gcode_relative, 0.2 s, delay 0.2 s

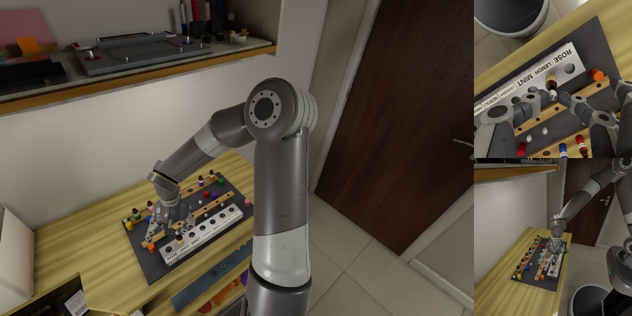R 500 50 122, 3 5 -100, 51 86 6, 11, tips 0 -18 175, 30 95 176, 0 16 178, -30 97 175. Base. Camera 11 110 841, 64 -42 -64, -56 -83 0

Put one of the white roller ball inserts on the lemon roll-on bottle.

G91 G1 X0.1 Y0.3 Z-5.8 A1.3 B-0.3 C-0.1 S0.0
